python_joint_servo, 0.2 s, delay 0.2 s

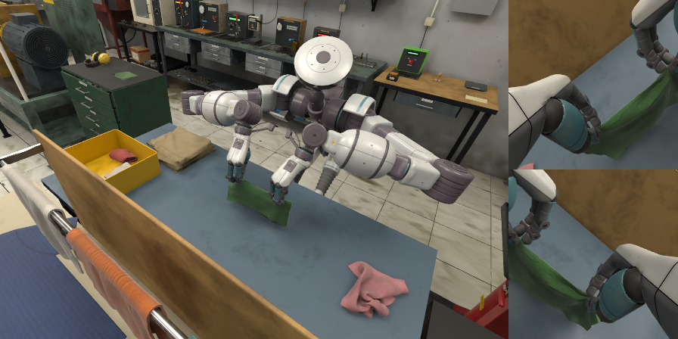R joints 125 42 -72 122 65 -89 64, 686 -39 168, -1 0 -100, 97 23 -1, 0, tips 22 51 151, 30 73 154, 5 70 153. L joints 133 55 -80 126 69 -85 65, 677 147 165, -2 0 -100, -99 11 2, 0, tips 23 -50 152, 30 -71 155, 6 -69 153. Torso joints 266. Base. Camera 1312 462 825, -65 -45 -61, -60 80 5
right.servo_j([2.189, 0.724, -1.263, 2.130, 1.134, -1.557, 1.119])
right.gripper.move(0.000)
right.move_thumb(0.022, 0.051, 0.151)
right.move_index(0.030, 0.073, 0.154)
right.move_middle(0.005, 0.070, 0.153)
left.servo_j([2.314, 0.959, -1.402, 2.203, 1.196, -1.475, 1.137])
left.gripper.move(0.000)
left.move_thumb(0.023, -0.050, 0.152)
left.move_index(0.030, -0.071, 0.155)
left.move_middle(0.006, -0.069, 0.153)
torso.move(0.266)
base.move(0.000, 0.000, 0.000)

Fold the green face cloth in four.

right.servo_j([2.206, 0.718, -1.255, 2.118, 1.158, -1.570, 1.111])
right.move_thumb(0.025, 0.073, 0.142)
right.move_index(0.029, 0.055, 0.147)
right.move_middle(0.006, 0.063, 0.150)
left.servo_j([2.336, 0.951, -1.400, 2.183, 1.231, -1.487, 1.122])
left.move_thumb(0.025, -0.074, 0.142)
left.move_index(0.029, -0.052, 0.147)
left.move_middle(0.006, -0.061, 0.150)
